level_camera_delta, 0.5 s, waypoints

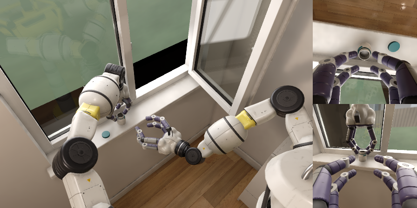R -74 967 733, -78 12 61, 62 0 79, 67, tips 29 -46 234, 29 46 234, -29 46 235, -29 -46 234. L -248 964 849, -13 99 12, -68 0 -73, 50, tips 30 37 235, 29 -39 235, -29 -33 234, -29 33 234. Camera 1038, 0 72 69, 100 0 0

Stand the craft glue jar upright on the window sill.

R499500500500499501499t500500500i500500500m500500500r500500500 L510445487500500499530t500516500i500486500m500481501r500519501
